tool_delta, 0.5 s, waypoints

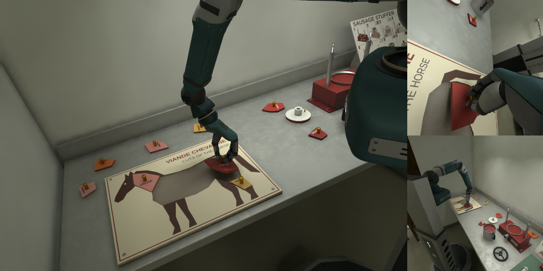R -15 574 686, -22 96 -19, 96 18 -20, 6, tips 15 34 124, 24 55 126, 6 56 125. Base. Camera 637, -8 57 82, 99 14 0

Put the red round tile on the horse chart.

R499502514500500499497t501502500i499497499m500500500 B500500500
